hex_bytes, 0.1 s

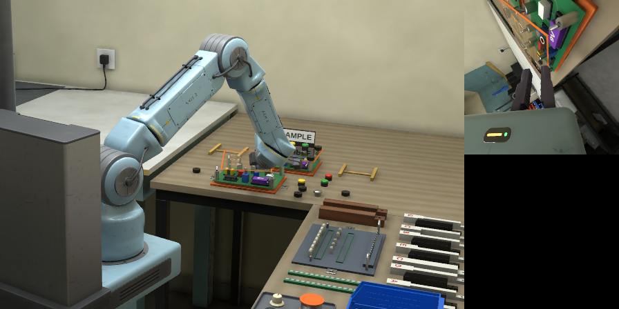R 101 682 2112, -19 51 84, 10 86 -50, 16. Base. Camera 775, 1 30 96, 100 -4 0

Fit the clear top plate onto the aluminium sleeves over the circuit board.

7FD81180E8477FF801C71800800800
